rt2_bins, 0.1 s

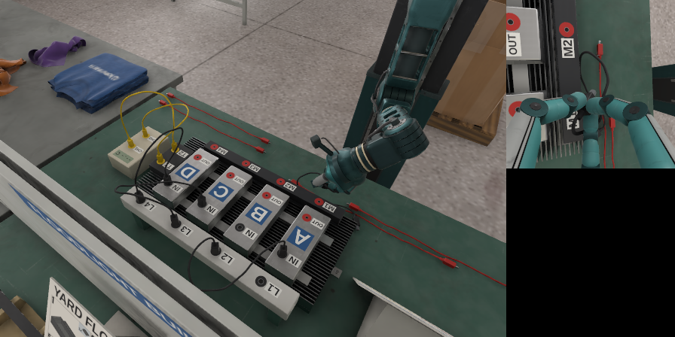R 372 -33 156, -24 -38 -90, -86 51 2, 6, tips 0 -15 152, 3 2 148, -14 8 152. Base. Camera 911 99 769, -56 -37 -74, -57 82 3

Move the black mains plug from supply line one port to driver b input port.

0 134 113 134 128 105 123 255 128 129 128 127 127 127 129 128 127 128 128 128
